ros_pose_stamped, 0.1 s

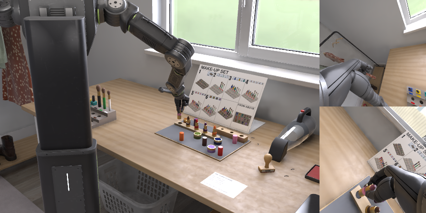R 284 -532 853, -1 -1 -100, 84 -54 0, 9, tips 13 28 105, 20 50 105, 5 48 106, -8 34 50, -18 33 45. L 546 31 1351, 0 0 -100, -100 0 0, 81, tips 13 10 103, 18 -89 104, 3 -90 105, -11 -90 102, -24 -88 86. Base. Camera -1330 -223 1511, 92 -12 -36, -13 -99 0
right_pose: {position: {x: 0.2843, y: -0.5319, z: 0.8528}, orientation: {x: 0.877, y: 0.481, z: -0.005, w: 0.001}}
right_gripper: {position: 0.0090}
right_thumb: {thumb_x: 0.0131, thumb_y: 0.0277, thumb_z: 0.1048}
right_index: {index_x: 0.0196, index_y: 0.0504, index_z: 0.1054}
right_middle: {middle_x: 0.0053, middle_y: 0.0481, middle_z: 0.1058}
right_ring: {ring_x: -0.0083, ring_y: 0.0337, ring_z: 0.0501}
right_little: {little_x: -0.0179, little_y: 0.0332, little_z: 0.0451}
left_pose: {position: {x: 0.5464, y: 0.0314, z: 1.3512}, orientation: {x: 0.707, y: -0.707, z: -0.002, w: 0.000}}
left_gripper: {position: 0.0806}
left_thumb: {thumb_x: 0.0127, thumb_y: 0.0103, thumb_z: 0.1033}
left_index: {index_x: 0.0177, index_y: -0.0890, index_z: 0.1043}
left_middle: {middle_x: 0.0033, middle_y: -0.0895, middle_z: 0.1053}
left_ring: {ring_x: -0.0105, ring_y: -0.0901, ring_z: 0.1021}
left_little: {little_x: -0.0236, little_y: -0.0879, little_z: 0.0857}
base: {forward: 0.0000, left: 0.0000, turn_left: 0.000}

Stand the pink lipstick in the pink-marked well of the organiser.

right_pose: {position: {x: 0.2872, y: -0.4871, z: 0.9020}, orientation: {x: 0.862, y: 0.507, z: -0.005, w: 0.001}}
right_gripper: {position: 0.0000}
right_thumb: {thumb_x: 0.0131, thumb_y: 0.0387, thumb_z: 0.1018}
right_index: {index_x: 0.0186, index_y: 0.0454, index_z: 0.1034}
right_middle: {middle_x: 0.0053, middle_y: 0.0421, middle_z: 0.1028}
right_ring: {ring_x: -0.0084, ring_y: 0.0347, ring_z: 0.0483}
right_little: {little_x: -0.0179, little_y: 0.0342, little_z: 0.0443}
left_pose: {position: {x: 0.5464, y: 0.0316, z: 1.3513}, orientation: {x: 0.707, y: -0.707, z: -0.002, w: 0.000}}
base: {forward: 0.0001, left: 0.0003, turn_left: 0.000}
